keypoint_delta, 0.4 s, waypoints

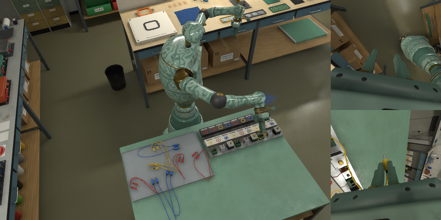R 480 1443 978, 10 71 -70, 33 -69 -65, 10. L 462 1375 1933, 0 100 0, -43 0 -90, 41. Base. Camera 1640, -7 77 64, 100 9 0

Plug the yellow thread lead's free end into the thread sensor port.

R525518604468470470484496497 L500500500500500500500500500 B500500500
